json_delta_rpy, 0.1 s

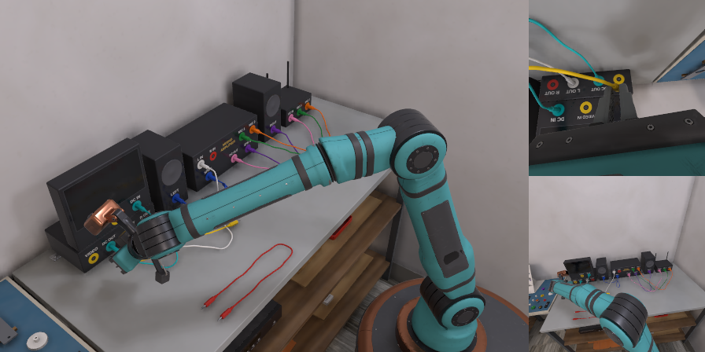R 742 553 97, 72 1 -69, -9 99 -8, 11. Camera -19 1035 955, 46 -66 -60, -83 -56 -2

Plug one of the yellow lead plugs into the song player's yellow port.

{"arm": {"position": {"x": 9.9, "y": 2.5, "z": -5.7}, "rotation": {"roll": 1.3, "pitch": -2.6, "yaw": -2.2}, "grip": 0.00}}
